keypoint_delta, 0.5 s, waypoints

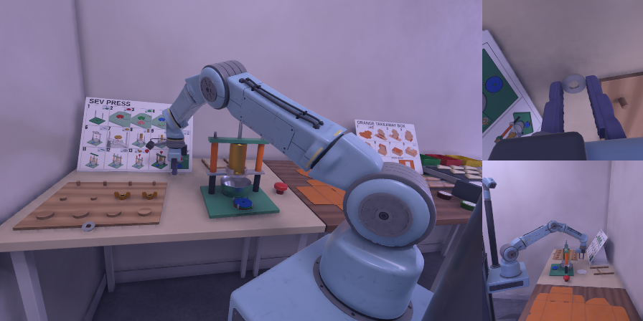R -223 309 796, 0 100 0, 23 0 -97, 25. Base. Camera 351, 3 30 95, 99 -10 0

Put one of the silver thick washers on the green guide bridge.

R583319453499501489499501509 B500500500
